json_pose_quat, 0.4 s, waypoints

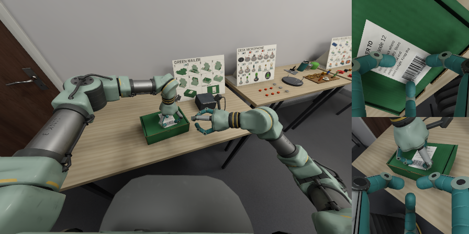R 465 -79 992, 40 80 -44, 41 -59 -69, 23, tips 0 -19 132, 17 9 132, -17 10 133. L 557 43 881, 3 2 -100, -11 -99 -2, 53, tips 0 35 136, 30 -17 136, -30 -17 135. Base. Head 1 45. Camera 107 0 1376, 70 1 -71, 1 -100 0
{"right": {"position": [0.465, -0.079, 0.992], "rotation": [0.441, -0.845, -0.094, -0.288], "gripper": 0.023, "thumb": [0.000, -0.019, 0.132], "index": [0.017, 0.009, 0.132], "middle": [-0.017, 0.010, 0.133]}, "left": {"position": [0.557, 0.043, 0.881], "rotation": [0.009, -0.998, 0.053, -0.016], "gripper": 0.053, "thumb": [0.000, 0.035, 0.136], "index": [0.030, -0.017, 0.136], "middle": [-0.030, -0.017, 0.135]}, "base": [0.000, 0.000, 0.000], "head": [0.011, 0.790]}

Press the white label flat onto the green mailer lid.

{"right": {"position": [0.466, -0.079, 0.991], "index": [0.017, 0.009, 0.133], "middle": [-0.018, 0.009, 0.133]}, "left": {"position": [0.555, 0.047, 0.902], "thumb": [0.000, 0.034, 0.135], "middle": [-0.030, -0.018, 0.136]}, "head": [0.010, 0.790]}
